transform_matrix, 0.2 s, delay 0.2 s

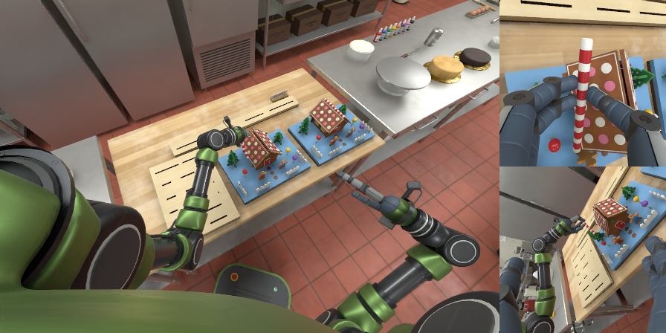R 416 -192 1247, 57 74 -36, 22 -56 -80, 126, tips 0 -75 146, 12 74 147, -12 74 147. L 650 211 1039, 57 4 -82, 48 -83 29, 5, tips 0 11 144, 12 -12 146, -12 -12 147. Base. Camera 97 18 1773, 50 13 -86, 26 -97 0
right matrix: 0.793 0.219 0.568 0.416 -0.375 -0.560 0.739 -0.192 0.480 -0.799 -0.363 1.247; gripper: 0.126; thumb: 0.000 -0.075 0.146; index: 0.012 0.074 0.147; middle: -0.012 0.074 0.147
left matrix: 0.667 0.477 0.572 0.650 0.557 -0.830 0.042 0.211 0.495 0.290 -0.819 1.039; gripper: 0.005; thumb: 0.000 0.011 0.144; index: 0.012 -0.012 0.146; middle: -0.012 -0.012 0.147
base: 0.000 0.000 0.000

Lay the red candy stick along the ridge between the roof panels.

right matrix: 0.793 0.220 0.568 0.417 -0.375 -0.560 0.739 -0.192 0.481 -0.799 -0.362 1.247
left matrix: 0.716 0.690 0.108 0.700 0.693 -0.721 0.014 0.152 0.088 0.065 -0.994 1.041; gripper: 0.000; thumb: 0.000 -0.002 0.138; index: 0.012 -0.001 0.141; middle: -0.012 0.002 0.141
